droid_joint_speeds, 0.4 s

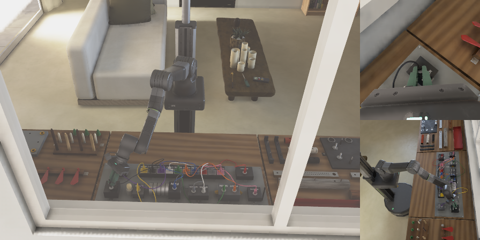R joints 16 77 37 -25 38 44, 827 -349 87, 38 -38 -84, -71 -71 0, 11. Torso joints 524. Base. Camera 1991 12 1422, -78 -2 -63, -3 100 0

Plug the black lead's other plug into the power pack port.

[0.00, 0.05, -0.04, 0.00, 0.00, 0.00, 1.00, -0.001, 0.000, 0.000, 0.000]
